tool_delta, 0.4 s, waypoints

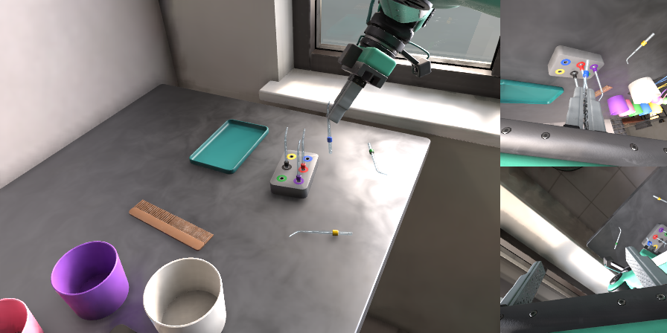R 364 98 528, 0 100 0, -94 0 -35, 110. L 116 357 583, -58 77 -28, 3 -33 -94, 3. Camera 479, -6 62 78, 100 10 0

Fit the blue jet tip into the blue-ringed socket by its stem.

R500500500500500500500 L483486507508502452497
